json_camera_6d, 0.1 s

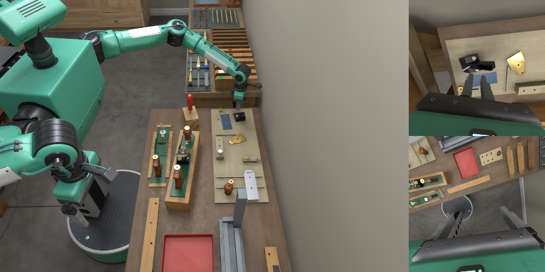R -268 151 657, 1 65 76, -12 75 -65, 110. L 182 -159 1459, 1 67 75, -26 72 -64, 18. Base. Camera 1116, -1 -65 -76
{"right": {"position": [-0.268, 0.151, 0.657], "rotation": [0.992, 0.087, -0.086, -0.122, 0.752, -0.648], "gripper": 0.110}, "left": {"position": [0.182, -0.159, 1.459], "rotation": [0.965, 0.191, -0.181, -0.263, 0.721, -0.642], "gripper": 0.018}, "base": [0.000, 0.000, 0.000]}

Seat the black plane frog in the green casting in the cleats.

{"right": {"position": [-0.268, 0.151, 0.657], "rotation": [0.992, 0.087, -0.086, -0.122, 0.752, -0.648], "gripper": 0.110}, "left": {"position": [0.188, -0.167, 1.450], "rotation": [0.768, 0.477, -0.428, -0.641, 0.578, -0.505], "gripper": 0.018}, "base": [0.000, 0.000, 0.000]}
